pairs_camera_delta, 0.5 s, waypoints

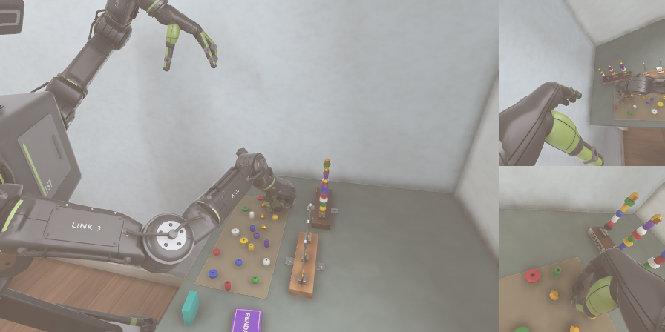R 86 126 887, -4 80 59, 91 -22 36, 14, tips 15 26 125, 15 67 125, 6 43 74, -10 40 66, -21 39 59. L -149 -257 724, 3 88 47, -97 14 -20, 96, tips 15 12 123, 21 -106 124, 4 -106 125, -13 -107 122, -28 -104 102. Base. Camera 544, -4 -88 -47

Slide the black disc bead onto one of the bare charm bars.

R: position x=+0 y=+0 z=+0 rotation rx=+0.0 ry=+0.1 rz=+0.0 grip=-7 thumb thumb_x=+1 thumb_y=+5 thumb_z=-1 index index_x=+1 index_y=-6 index_z=+0 middle middle_x=+0 middle_y=+0 middle_z=+0 ring ring_x=+0 ring_y=+0 ring_z=+0 little little_x=+0 little_y=+0 little_z=+0 | L: position x=+0 y=+0 z=+0
